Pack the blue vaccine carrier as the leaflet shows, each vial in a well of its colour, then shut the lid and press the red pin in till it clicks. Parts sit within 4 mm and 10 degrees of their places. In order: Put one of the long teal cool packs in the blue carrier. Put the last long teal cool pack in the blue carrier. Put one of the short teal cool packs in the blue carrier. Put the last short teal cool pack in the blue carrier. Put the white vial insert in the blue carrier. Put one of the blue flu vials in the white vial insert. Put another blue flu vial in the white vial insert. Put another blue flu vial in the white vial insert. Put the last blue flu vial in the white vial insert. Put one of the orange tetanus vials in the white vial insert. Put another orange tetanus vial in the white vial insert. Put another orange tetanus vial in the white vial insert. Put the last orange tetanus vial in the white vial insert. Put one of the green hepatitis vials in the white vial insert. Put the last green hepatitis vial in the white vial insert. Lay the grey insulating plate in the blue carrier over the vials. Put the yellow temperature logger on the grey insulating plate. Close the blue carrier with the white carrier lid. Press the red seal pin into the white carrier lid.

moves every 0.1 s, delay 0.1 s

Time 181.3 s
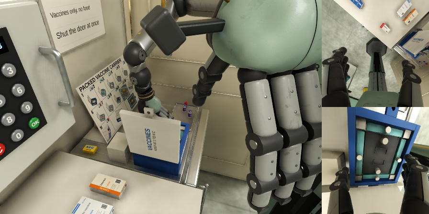C535 R496632403522597497597478493126t500424645i523574647m500574647r477574646e522523455 L520538292501600502469499595126t500576645i523426647m500426647r477426647e566463234

hold
hold
hold
hold
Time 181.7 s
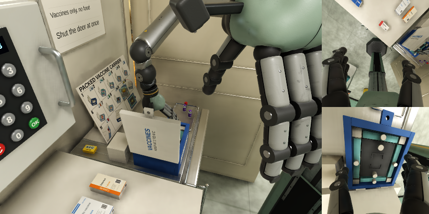C535 R498632407521598496597478493126t500424645i523574647m500574647r477574646e522523456 L523536296499600500469500595126t500576645i523426647m500426647r477426647e566463234

hold
hold
L505498502
R501499500
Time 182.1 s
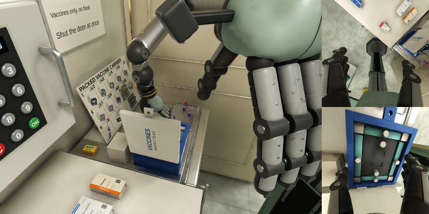C535 R497632405522598497597478493126t500424645i523574647m500574647r477574646e522523456 L522537295500600501469499595126t500576645i523426647m500426647r477426647e566463234

hold
hold
hold
hold
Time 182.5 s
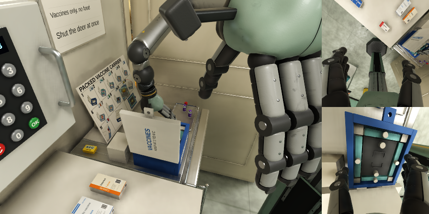C535 R497632406522598496597478493126t500424645i523574647m500574647r477574646e522523455 L522537295500600501469499595126t500576645i523426647m500426647r477426647e566463234

R501488500500502500500t500502500i500498500m500499500r500498500
R496479500500507501500t500505500i500494500m500495500r500494500 L503499501
R485482500500520501500t500508500i500492500m500492500r500492500
R474488499500533501500t500510500i500490500m500490500r500490500
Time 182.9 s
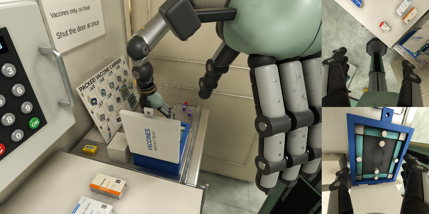C535 R496628406521598495597479488126t500427645i523571647m500571647r477571647e523522457 L522537295500600501469499595126t500576645i523426647m500426647r477426647e566463234

R469493499500539502500t500510500i500490500m500490500r500490500
R469495498500539502500t500508500i500490500m500490500r500490500
R470496499500539502500t500507500i500490500m500490500r500490500
R470496499500539502500t500506500i500489500m500490500r500489500e498499498
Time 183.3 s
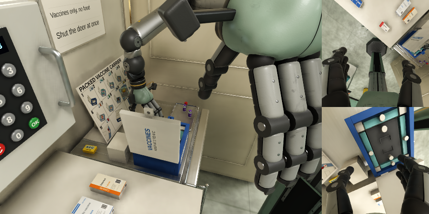C535 R483624405513598486577481439103t500438645i523559647m500559647r477559647e524522458 L522537295500600501469499595126t500576645i523426647m500426647r477426647e566463234

R470495499501540502500t500507500i500489500m500489500r500489500e495499496
R469495497501540502500t500507500i500489500m500489500r500489500e494501494
R469496497502540502500t500508500i500496500m500491500r500496500e490501491
R469496498502540502500t500509500i500496500m500496500r500495500e487500489
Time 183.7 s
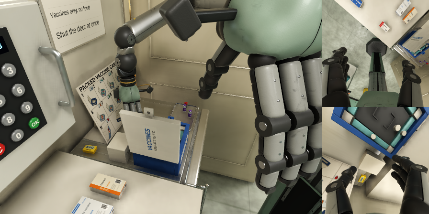C535 R469623405501598483529483406083t500445646i523546647m500546647r477546647e523522457 L522537295500600501469499595126t500576645i523426647m500426647r477426647e566464234

R469496497502540501500t500510500i500497500m500497500
R470496497502540501500t500500499i500499500m500499500r500499500
R470496497502539501500t500506499i500495499m500494499r500495499
R470496497502539500500t500500499i500498500m500499500r500499500
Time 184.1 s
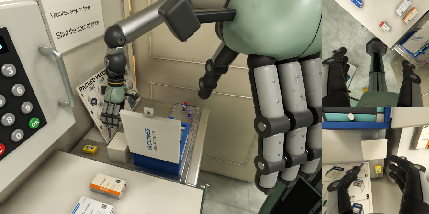C535 R454622404490599489469487406070t500453646i523542647m500541647r477542647e517523451 L522537295500600501469499595126t500576645i523426647m500426647r477426647e566463234

R469496497502540500500t500504500i500499500
R469497497502540500500t500504500i500498500m500499500r500499500
R468497498502540499500t500511499i500495499m500495499r500494499e475501461
R468496498502539499500t500502500i500501500m500501500r500501500
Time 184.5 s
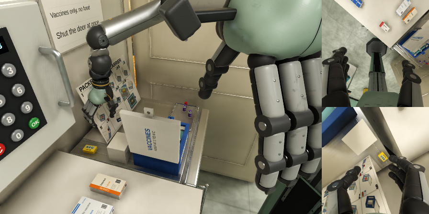C535 R440621404487599500421489440066t500456645i523540647m500539647r477540647e508525440 L522537295500600501469499595126t500576645i523426647m500426647r477426647e566463234

R470496497502537499500m500503500r500502500
R473498497502535499500e478505445
R478498498501529499500e481503445
R483497499501522499500e487505445
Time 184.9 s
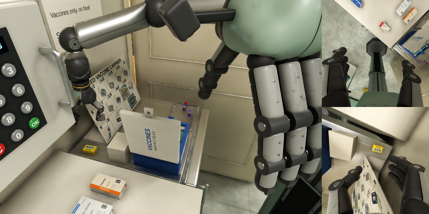C535 R426620404492599508401493493063t500459645i523540647m500540647r477540646e498526419 L522537295500600501469499595126t500576645i523426647m500426647r477426647e566463234

R488498500501517499500e490509441
R493497499501511501500e495511456
Re499507480
R504499501e500504493
